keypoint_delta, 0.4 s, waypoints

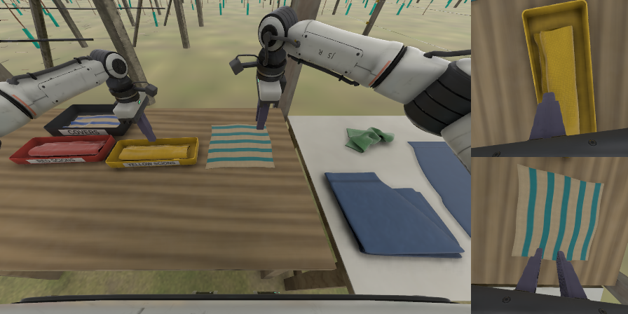R 83 323 441, 0 98 18, 0 -18 98, 28. L -322 404 452, 0 100 4, 5 4 -100, 0. Base. Head 0 49. Camera 469, 0 75 66, 100 0 0

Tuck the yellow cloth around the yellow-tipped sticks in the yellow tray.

R500500500 L501525487499500492499501492 B500500500 E500500
